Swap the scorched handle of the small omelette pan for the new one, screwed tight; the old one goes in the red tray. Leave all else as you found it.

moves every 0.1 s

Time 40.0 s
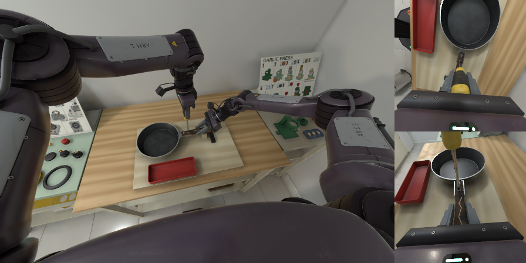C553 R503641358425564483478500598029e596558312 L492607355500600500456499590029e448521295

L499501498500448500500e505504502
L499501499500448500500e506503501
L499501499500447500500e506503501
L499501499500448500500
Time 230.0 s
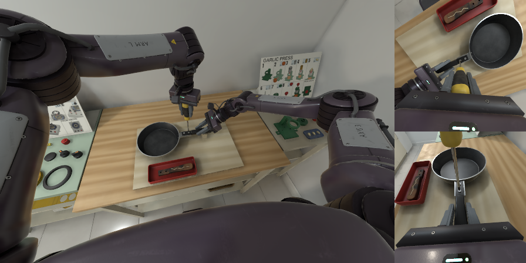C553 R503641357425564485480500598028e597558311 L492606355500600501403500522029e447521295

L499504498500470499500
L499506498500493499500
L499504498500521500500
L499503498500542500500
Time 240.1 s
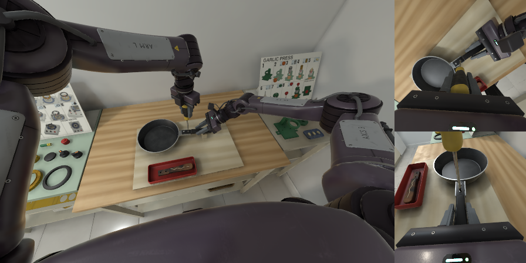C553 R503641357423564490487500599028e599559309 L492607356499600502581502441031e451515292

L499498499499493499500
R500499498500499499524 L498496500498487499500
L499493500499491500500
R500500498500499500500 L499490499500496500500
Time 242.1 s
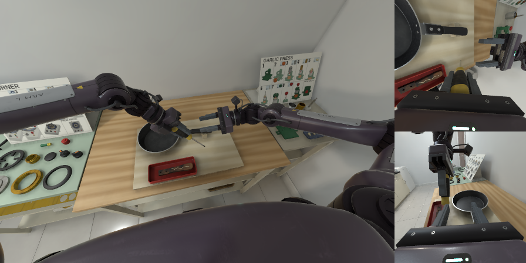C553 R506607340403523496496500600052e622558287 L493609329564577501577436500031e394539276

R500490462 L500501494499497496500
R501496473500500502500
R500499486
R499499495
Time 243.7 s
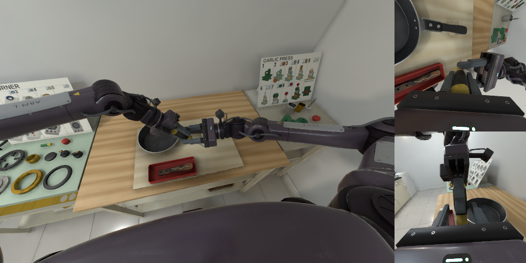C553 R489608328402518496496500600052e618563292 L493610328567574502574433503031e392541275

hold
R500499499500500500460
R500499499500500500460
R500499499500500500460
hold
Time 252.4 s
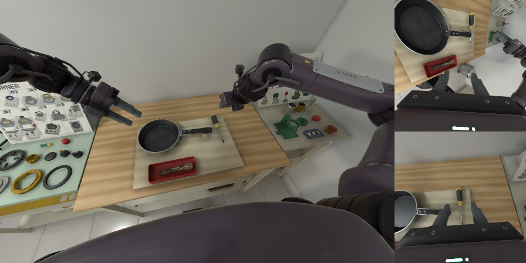C553 R537600365488582556598499521051e614545299 L452583326567574502574433503053e380531251

hold
hold
hold
hold
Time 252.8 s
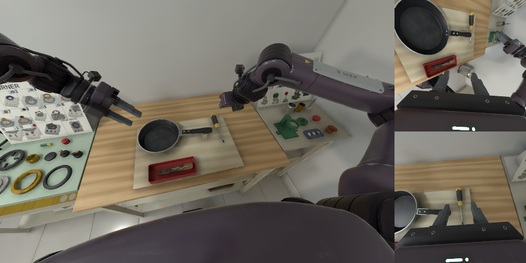C553 R537600365488582556598499521051e614545299 L452583326567574502574433503053e380531251

done
